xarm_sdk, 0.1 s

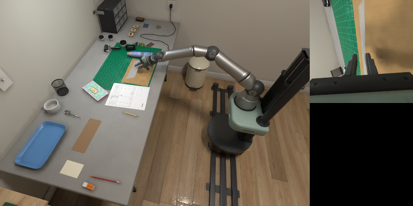R 908 -81 52, 82 0 -57, -57 0 -82, 20. Base. Camera 534 947 973, 13 -60 -79, -97 -22 1
arm.set_servo_cartesian([908.4, -81.0, 51.8, -125.1, 0.0, -90.1])
arm.set_gripper_position(151)
base.move(0.0, 0.0, 0.0)

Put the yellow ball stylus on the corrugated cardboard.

arm.set_servo_cartesian([903.4, -81.2, 46.0, -127.7, 0.0, -90.2])
arm.set_gripper_position(302)
